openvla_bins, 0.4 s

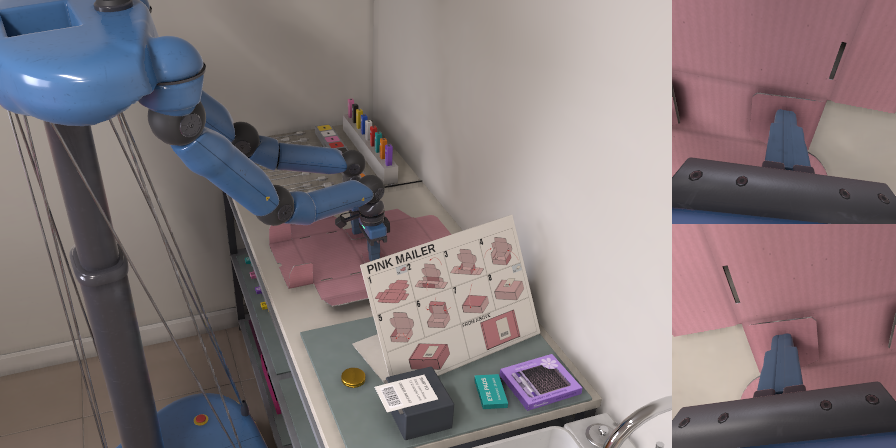R 108 91 2105, 7 82 56, -31 -52 80, 0. L 63 16 2224, 8 84 54, -31 -50 81, 0. Base. Camera 1238, -2 -84 -54

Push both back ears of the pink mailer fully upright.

127 110 115 138 132 123 1 126 109 117 125 134 119 0 128 128 128
